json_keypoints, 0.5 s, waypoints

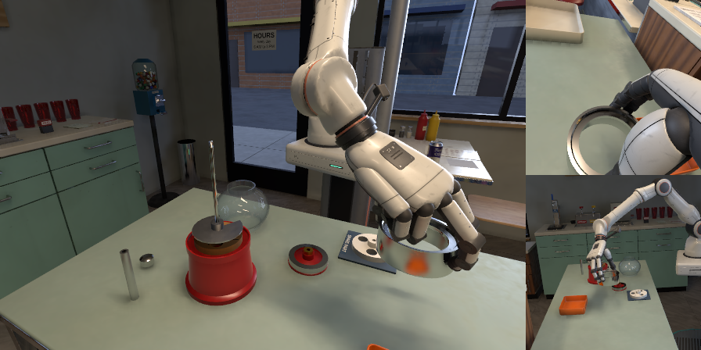R 541 436 174, -32 11 -94, 30 95 1, 116, tips 21 -4 177, 34 133 178, 9 133 178, -14 61 79, -31 59 72. Base. Camera 1019 505 450, -70 -61 -38, -65 76 -1
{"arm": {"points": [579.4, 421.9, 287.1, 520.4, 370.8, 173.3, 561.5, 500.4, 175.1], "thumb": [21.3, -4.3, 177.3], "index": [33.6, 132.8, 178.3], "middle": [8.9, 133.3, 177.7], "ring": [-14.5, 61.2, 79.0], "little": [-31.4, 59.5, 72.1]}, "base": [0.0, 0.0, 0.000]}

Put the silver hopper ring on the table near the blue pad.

{"arm": {"points": [574.7, 431.7, 182.1, 518.4, 387.6, 68.2, 553.9, 503.8, 70.5], "thumb": [22.8, 18.8, 179.4], "index": [32.6, 121.2, 179.3], "middle": [8.9, 120.1, 176.8], "ring": [-14.4, 61.0, 79.0], "little": [-30.4, 58.7, 72.9]}}
